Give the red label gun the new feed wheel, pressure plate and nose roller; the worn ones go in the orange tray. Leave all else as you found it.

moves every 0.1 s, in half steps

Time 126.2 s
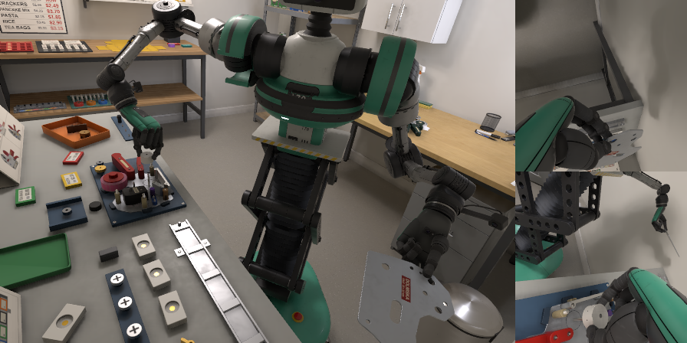C531 R435611450496598480598500480016t515525624i515568625m507545562r490543556l478542551e432531536 L585602348448491415519402499000t515458624i524447625m507447625r490457556l478458551e626607468

R504534490496496501500
R503532492
R503530492498498500500
R501520496498498500500
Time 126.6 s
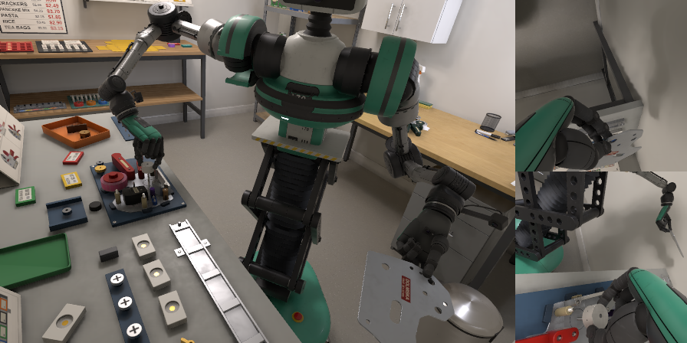C531 R436618448496597478598499482016t515525624i515568625m507545562r490543556l478542551e430533534 L585602348448491415519402499000t515458624i524447625m507447625r490457556l478458551e626607468

hold
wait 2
R502500500
R502506500500502502500
R502510500
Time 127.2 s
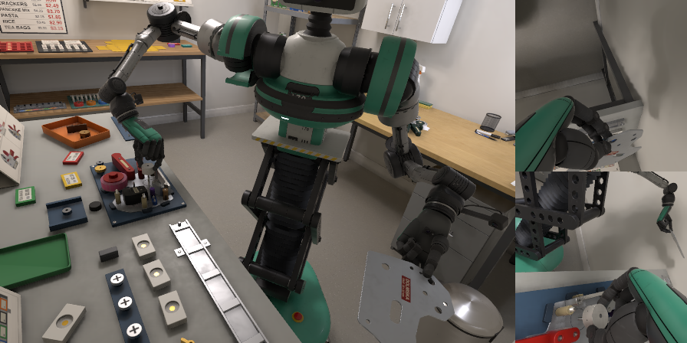C531 R436618448496597477598500482016t515525624i515568625m507545562r490543556l478542551e429533533 L585602348448491415519402499000t515458624i524447625m507447625r490457556l478458551e626607468

R500512500
R500500500
hold
hold
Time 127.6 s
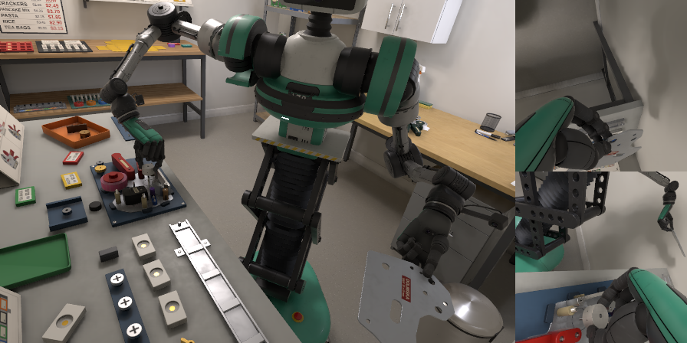C531 R436619448496597477598500481016t515525624i515568625m507545562r490543556l478542551e429533533 L585602349448491415519402499000t515458624i524447625m507447625r490457556l478458551e626607468

hold
hold
hold
R500498500
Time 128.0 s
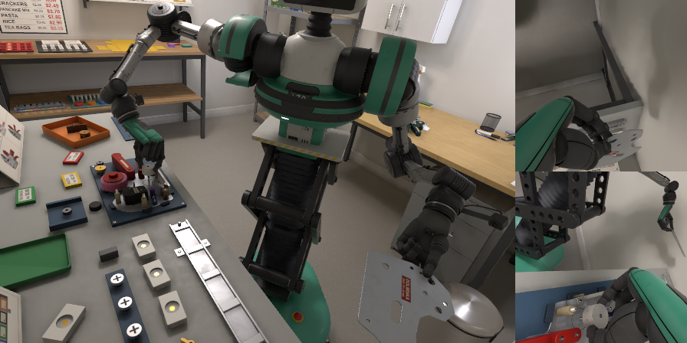C531 R436619448496597477598500481016t515525624i515568625m507545562r490543556l478542551e429533533 L585602348448491415519402499000t515458624i524447625m507447625r490457556l478458551e626607468

R500492500
R500488500
R500488500
R500494500
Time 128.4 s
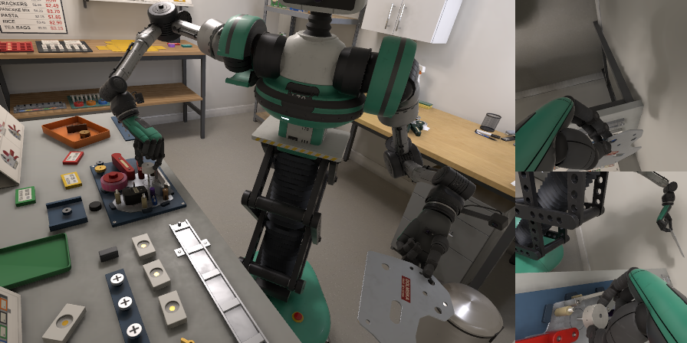C531 R436617448496597477598500481016t515525624i515568625m507545562r490543556l478542551e430533534 L585602348448491415519402499000t515458624i524447625m507447625r490457556l478458551e626607468

hold
hold
R500502500
R498506498500498498500
R498510498
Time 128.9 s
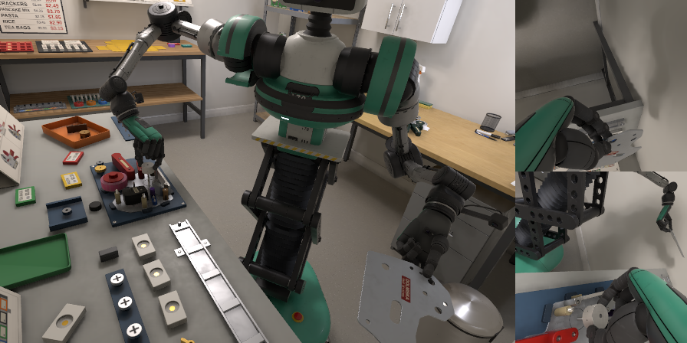C531 R436618448496597477598500482016t515525624i515568625m507545562r490543556l478542551e429533533 L585602348448491415519402499000t515458624i524447625m507447625r490457556l478458551e626607468

R500512500
R500512502
R500510502
R500510500
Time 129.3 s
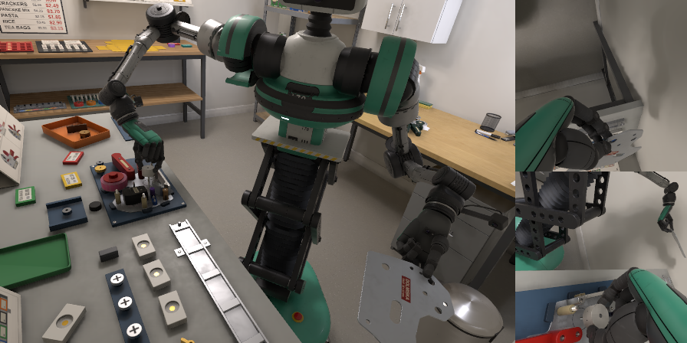C531 R436620448497597477598499482016t515525624i515568625m507545562r490543556l478542551e429534532 L585602348448491415519402499000t515458624i524447625m507447625r490457556l478458551e626607468

R500512500
R500512500
R500512502
R500512502
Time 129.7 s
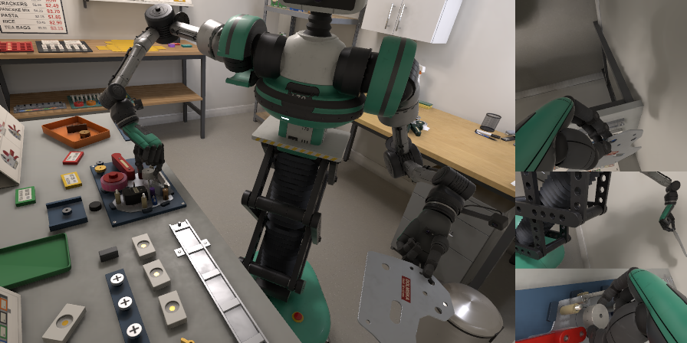C531 R436622448497597477598499482016t514525624i515569625m507545562r490543556l478542551e428535531 L585602348448491415519402499000t515458624i524447625m507447625r490457556l478458551e626607468

R500512502t503513497i502486497
R500512502
R500500500
R500496502
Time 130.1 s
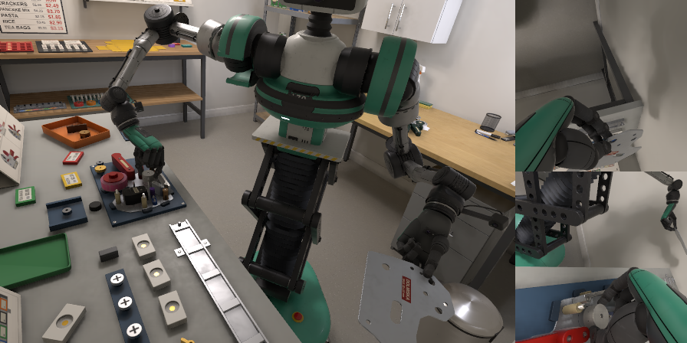C531 R436624448497597477598499482016t512526624i514569626m507545562r490543556l478542551e428535531 L585602348448491415519402499000t515458624i524447625m507447625r490457556l478458551e626607468

Rt506512497
hold
hold
hold
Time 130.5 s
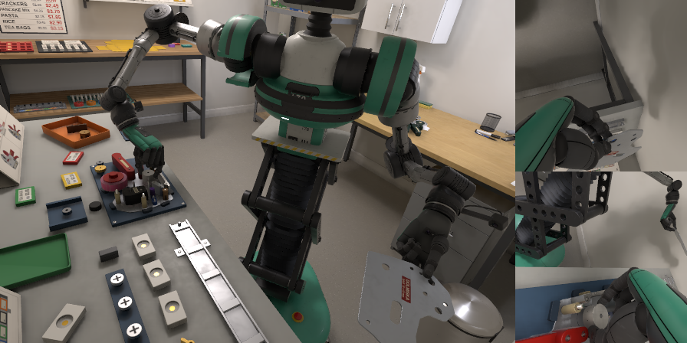C531 R436623447497597477598499482016t513525624i514569626m507545562r490543556l478542551e428535531 L585602348448491415519402499000t515458624i524447625m507447625r490457556l478458551e626607468

R499498504
R499486504
R499474504
R500466502
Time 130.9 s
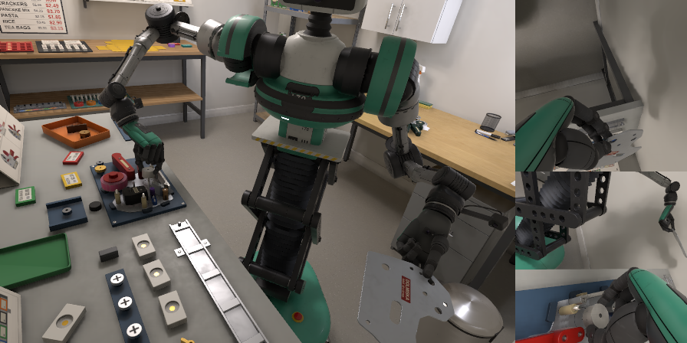C531 R436620448497597477598499482016t516525624i514569626m507545562r490543556l478542551e428534532 L585602348448491415519402499000t515458624i524447625m507447625r490457556l478458551e626607468

R500468500
R500478500
Rt499513497
hold
